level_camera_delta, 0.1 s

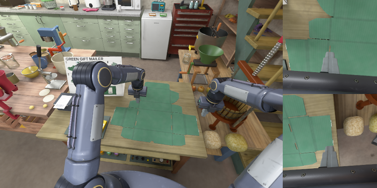R 356 600 408, 0 100 -1, 99 0 -16, 0. L -23 635 535, 0 100 -1, 99 0 -16, 0. Base. Head 11 47. Camera 740, 0 73 69, 100 0 0

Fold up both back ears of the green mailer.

R484528544501499500500 L466518522501499500501 B500500500
